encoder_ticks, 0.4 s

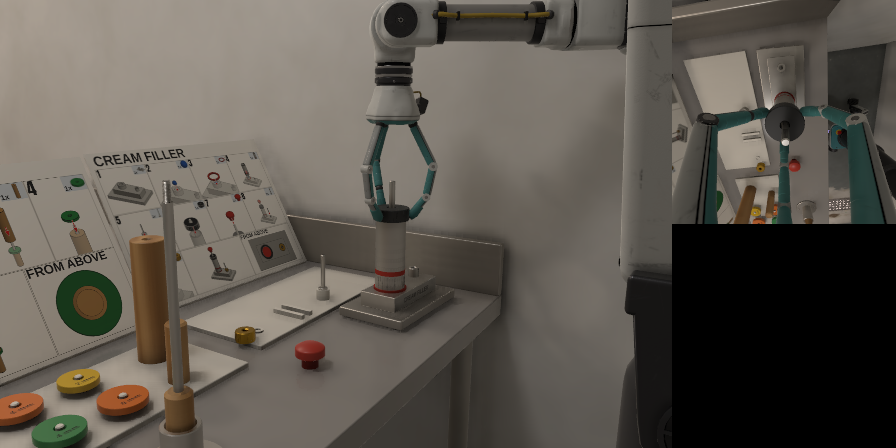R joints 74 77 -76 112 86 -90 -110, 485 -459 178, 0 0 -100, -81 58 0, 53, tips 0 -32 199, 30 17 199, -28 17 199. Torso joints 459. Base. Camera 1 391 371, 56 -80 -22, -82 -57 0
2889,2929,1188,3324,3025,1024,795,53,0,-32,199,30,17,199,-28,17,199,459,0,0,2048

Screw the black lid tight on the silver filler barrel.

2884,2928,1195,3324,3024,1021,1543,37,0,-17,195,6,4,193,-7,3,193,459,0,0,2048
